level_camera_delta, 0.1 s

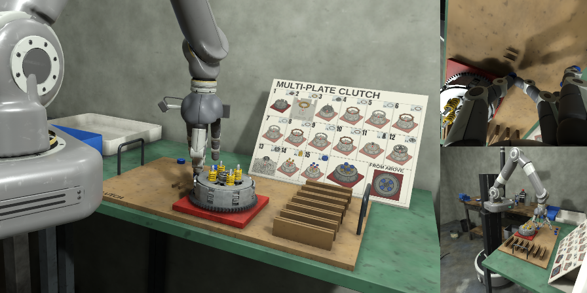R -29 290 919, 1 100 0, 8 0 100, 0, tips 0 -12 176, 30 107 171, 0 10 179, -30 101 174. Camera 360, 2 25 97, 100 -7 0

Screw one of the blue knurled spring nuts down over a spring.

R506455493500486500501t500509496i500501499m500484493r500497502
